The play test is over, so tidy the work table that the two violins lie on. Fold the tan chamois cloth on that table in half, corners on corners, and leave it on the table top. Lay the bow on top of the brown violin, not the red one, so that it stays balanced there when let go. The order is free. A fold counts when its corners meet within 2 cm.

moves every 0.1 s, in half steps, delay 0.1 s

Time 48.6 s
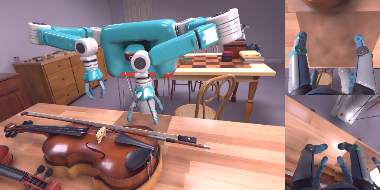C523 R442572414500600500584500446038t500474623i526500623m500526623r474500623e380502448 L498585388500600500411500455126t500573623i584500618m500427623r416500618e567509389

Li508500493
hold
Li503500497
Rt500497501i503500501m500502501r497500501
Rt500486504i521500504m500513504r484500503 Li503500497
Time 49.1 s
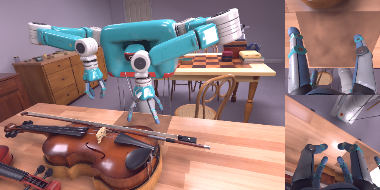C523 R442572414500600500584500446038t500474623i526500623m500526623r474500623e380502448 L498585388500600500411500455126t500573623i593500611m500427623r404500609e567509389

Rt500471504i545500499m500530504r460500502 Li503500497
Rt500463500i554500492m500540500r444500492
Rt500468496i547500485m500535496r450500486
Rt500480496i531500484r470500487
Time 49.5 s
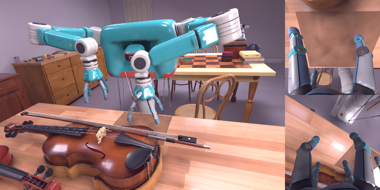C523 R442572414500600500584500446102t500442627i571500623m500557627r431500624e380502448 L498585388500600500411500455126t500573623i593500611m500427623r404500609e567509389

Rt500490497
Ri510500493r490500492
Rr492500494
R504500502500506500500t500510500m500492500 L504498504500508500500t500491500i503500497m500509500
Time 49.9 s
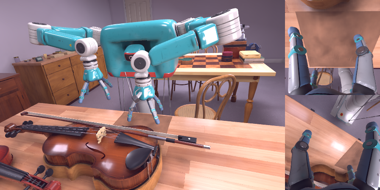C523 R442572414500600500584500446126t500428623i595500610m500572623r408500612e380502448 L498585388500600500411500455126t500573623i593500611m500427623r404500609e567509389

R510502503500518500500t500513500m500488500 L509498505500522500500t500488500m500512500
R516506502500526500500t500512500m500488500 L513498507500534500500t500488500m500511500
R518506502500528500500t500508500m500489500 L515498507500538500500t500491499i503500497m500510499
R518506502500528500500t500506500m500489500 L515500507500536500500t500493500m500510500
